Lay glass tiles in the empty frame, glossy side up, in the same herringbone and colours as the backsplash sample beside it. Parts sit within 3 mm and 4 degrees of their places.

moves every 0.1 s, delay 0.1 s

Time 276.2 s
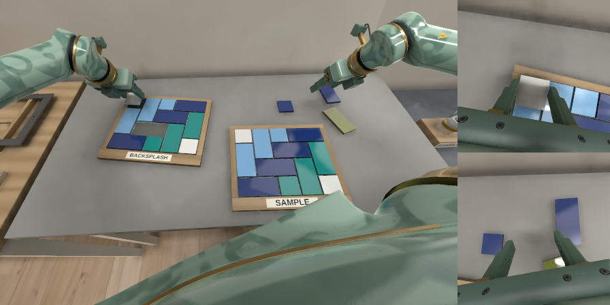C559 R581597371488589544597501525066e626536286 L418603365503590544600500493049e401539272 E477559

R535511515499512499500
R522508509500507499500
R510504504
hold
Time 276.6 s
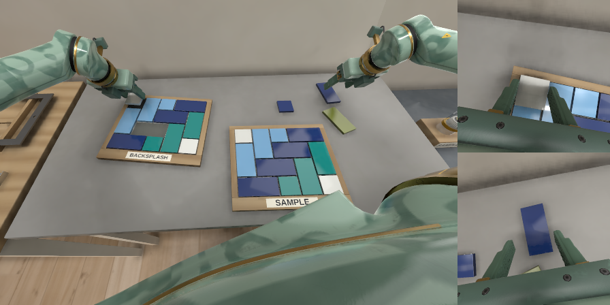C559 R592601375493589545599500514066e626536287 L418603365503590544600500493049e401539272 E477559

R500500500
hold
R500500500500501500500
hold
R499503504500500500500 L500500499
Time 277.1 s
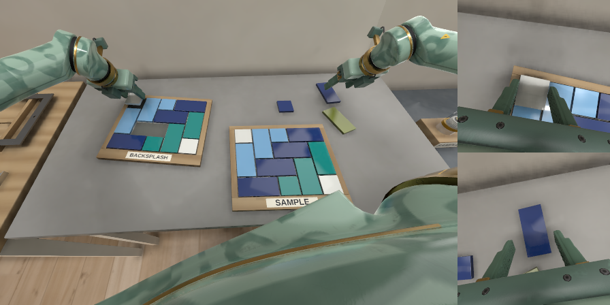C559 R592601375494589545599500513066e626536287 L418603365503590544600500493049e401539272 E477559

R498510512 L499502499
R498517516 L499504499
R499520514 L499505499
R500517508 L500505499
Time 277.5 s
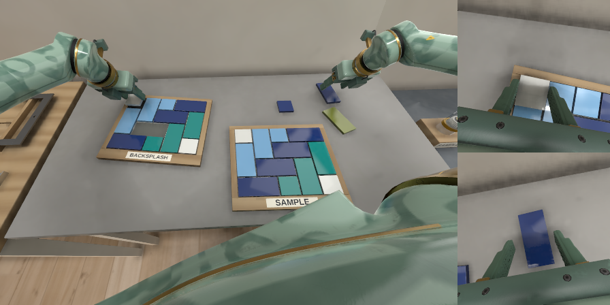C559 R591607381494589545599500514066e623536293 L418605365503590544600500493049e401540272 E477559

R500512503 L500506499
R500506501 L501505499
hold
hold
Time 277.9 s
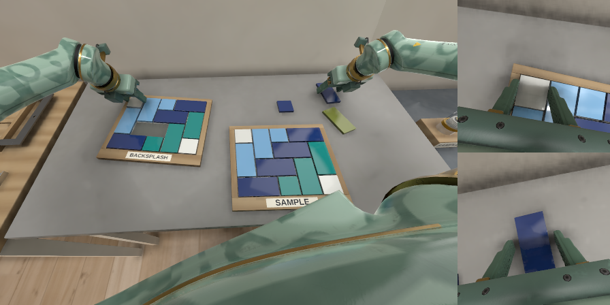C559 R591611382494589545599500514066e622536295 L418607365503590544600500493049e401541272 E477559

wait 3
R500500499500500500479 L499499500500500500510
L499499500500500500507
hold
hold
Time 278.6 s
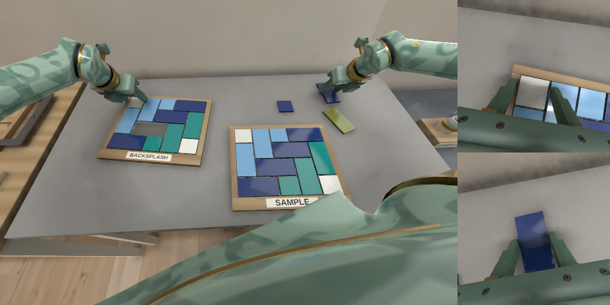C559 R591611382494589545599500514049e622536295 L418607365503590544600500493056e401541272 E477559

R500498500 L500498499
R500492500 L501492499
R498483499500499500500 L499484499
R487475495500497500500 L491476493
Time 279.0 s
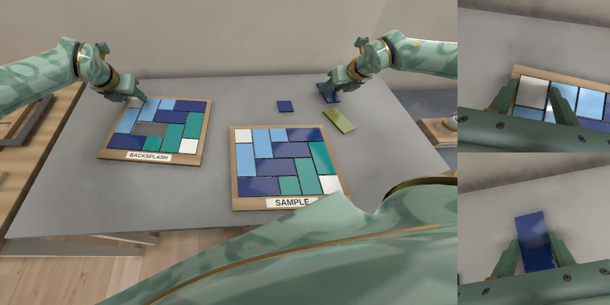C559 R591608381494589545599500514050e622536294 L418604365503590544600500493056e401539272 E477559

R474472492500493500500 L482471486500500500540
R455477487500489500500 L470467478500500500540
R441486483500486500500 L461465471499500499540
R434494480500484500500 L456463468499500499518
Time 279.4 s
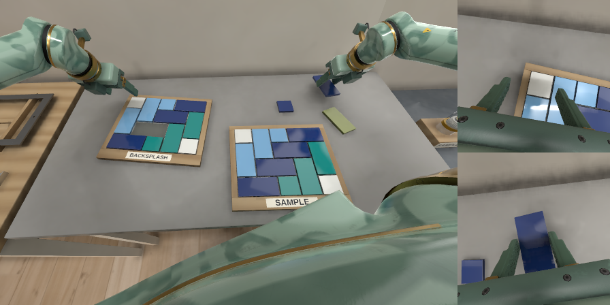C559 R577599378489589544597500525050e622535295 L409593358502590544600501493101e389531263 E477559

R434498480500483500500 L457462468
R435499480500483501500e483494524 L461469471
R434500480500483501500 L467480475
R434499480500484500500 L476494482
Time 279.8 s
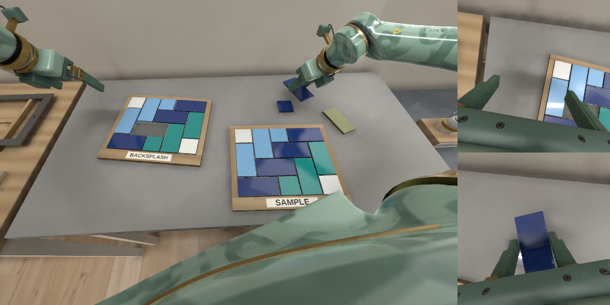C559 R550599370479589540588500547050e615533305 L392579346503590544600500493110e379525250 E477559

R434500479500484500500 L486502489
R435499481500483501500 L494504495
R435499480500483501500
R435499480500483500500e460495529
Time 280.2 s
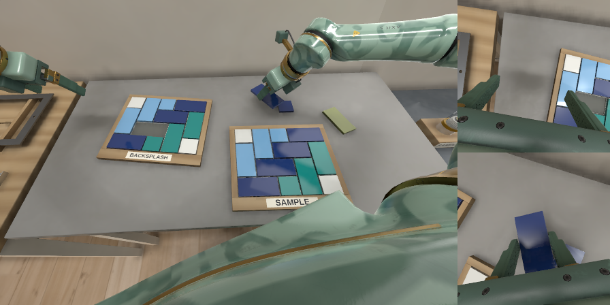C559 R519599361469589533572500569050e602532317 L387579342503590543600500493110e377526247 E477559

R435499480500484500500e455494528
R436499481500484500500e452496525
R436498480500484501500e451499521
R435498480500483501500
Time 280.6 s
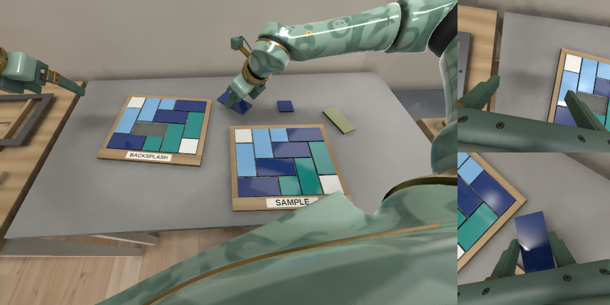C559 R492599353462589524555500584050e582531328 L387579342503590543600500493110e377525247 E477559

R435499480500483501500
R435499481500484500500
R436499481501484500500
R436500480501484501500 L500499499
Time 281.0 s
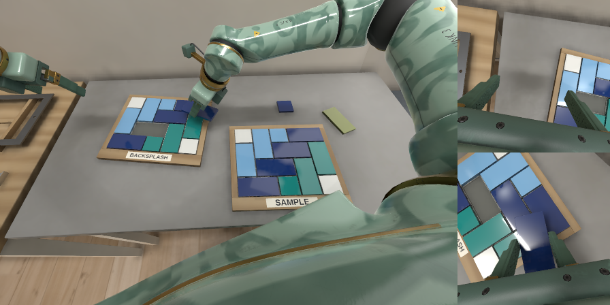C559 R468599346458590516536500593050e558532332 L387579342503590543600500493110e377526247 E477559

R437502481500484501500
R442506483500485501500
R451509486500487501500
R466509490501491501500
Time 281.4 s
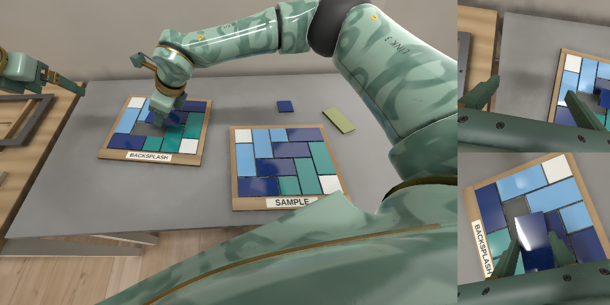C559 R441602337455589505512501599050e536537330 L387579342503590543600500493110e377526247 E477559

R480507495501495500500
R491503498
hold
R501499501500500501500
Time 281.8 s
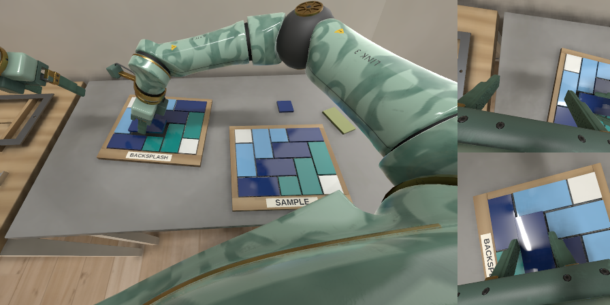C559 R435604335455589503508500600050e530538328 L387579342503590543600500493110e377526247 E477559

hold
hold
R501503500
R502507500
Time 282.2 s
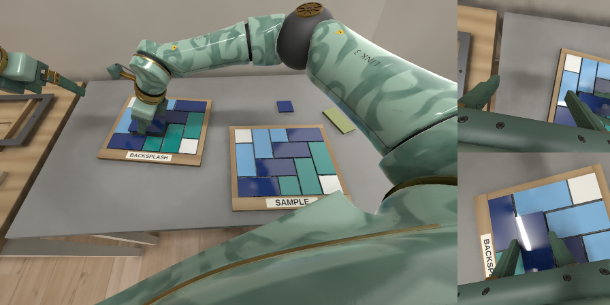C559 R435604336455589503507500600050e531539328 L387579342503590543600500493110e377526247 E477559

R502508500
R501506500
hold
R500501499
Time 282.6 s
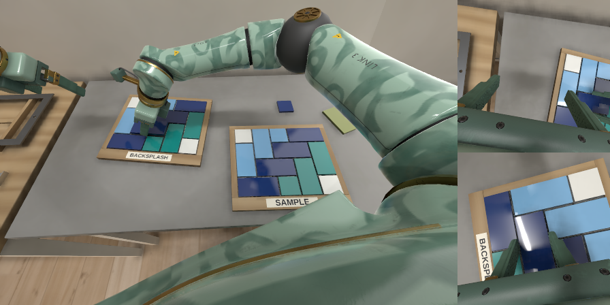C559 R436607336455589503507500600050e531541328 L387579342503590543600500493110e377526247 E477559

hold
hold
hold
R500499499500500500510
R500499499500501500507
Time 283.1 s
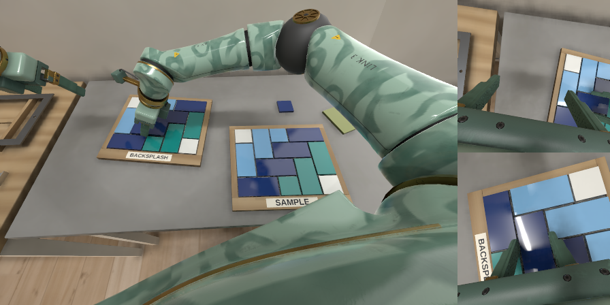C559 R435607336455589503508500600057e531541328 L387579342503590543600500493110e377526247 E477559

hold
R500500499500500500500
R500499499
R500492499
R503483500
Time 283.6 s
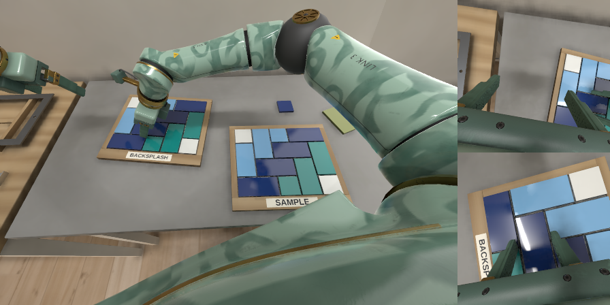C559 R435606336455589503508500600057e531540328 L387579342503590543600500493110e377526247 E477559

R514476504500504500500
R528471508500509501540e530476509
R542468512500512502540
R547461513500514502540
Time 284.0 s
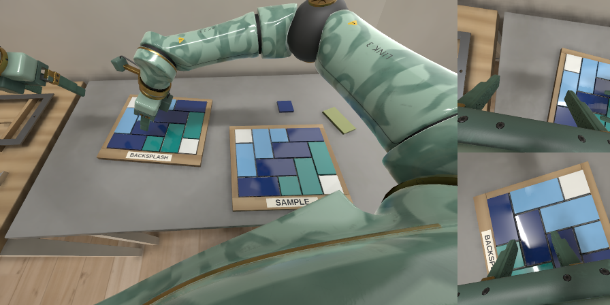C559 R445595339454588509518500598089e542531331 L387579342503590543600500493110e377525246 E477559

R539439511500511501521
R525422506501507501500
R511442501
R503476499
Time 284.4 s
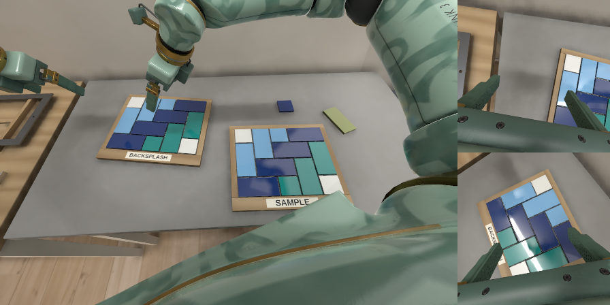C559 R457571342453587515530500596110e555517331 L387579342503590543600500493110e377525246 E477559

R500497501499500499500
R500500501
hold
hold
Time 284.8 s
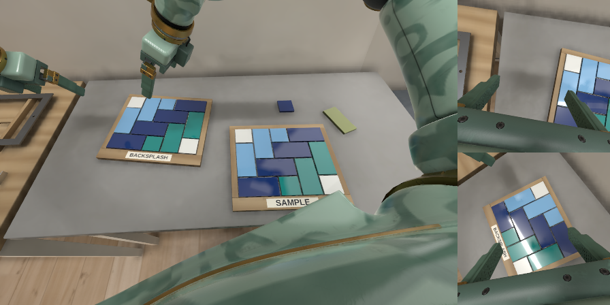C559 R457569342454587514530500596110e555517330 L387579342503590543600500493110e377525246 E477559

hold
hold
hold
hold
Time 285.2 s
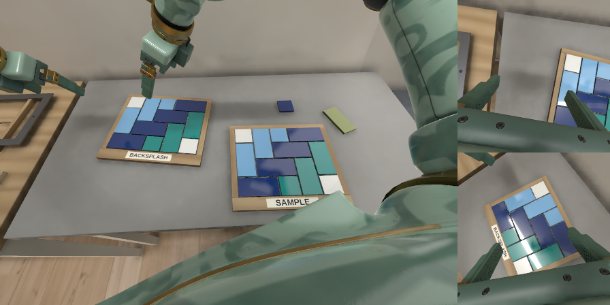C559 R457569342454587514530500596110e555517330 L387579342503590543600500493110e377525246 E477559

hold
hold
hold
hold
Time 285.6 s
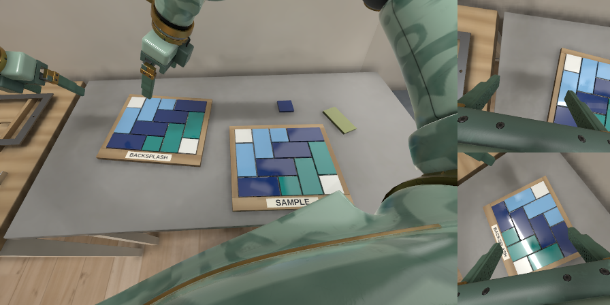C559 R457569342454587514530500596110e555517330 L387579342503590543600500493110e377525246 E477559

done
